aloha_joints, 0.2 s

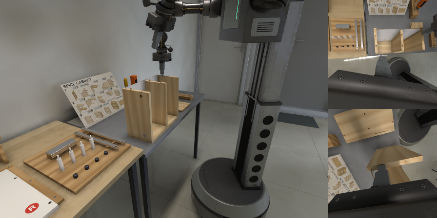R joints 93 15 -113 102 -67 -2 115, 485 -121 1044, 1 0 -100, -87 49 -1, 0. L joints 112 47 -105 123 -61 0 -58, 512 218 1230, 31 -30 -90, -71 -70 -1, 0. Torso joints 923. Base. Camera 484 992 1279, 0 -92 -40, -100 1 -3
[1.958, 0.820, -1.835, 2.143, -1.066, -0.001, -1.012, 0.00, 1.630, 0.269, -1.978, 1.775, -1.174, -0.028, 2.001, 0.00, 0.923, 0.000, 0.000, 0.000]

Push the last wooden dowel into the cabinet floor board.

[1.962, 0.818, -1.833, 2.141, -1.068, 0.005, -1.011, 0.00, 1.637, 0.275, -1.970, 1.790, -1.183, -0.018, 2.010, 0.00, 0.922, 0.000, 0.000, 0.001]
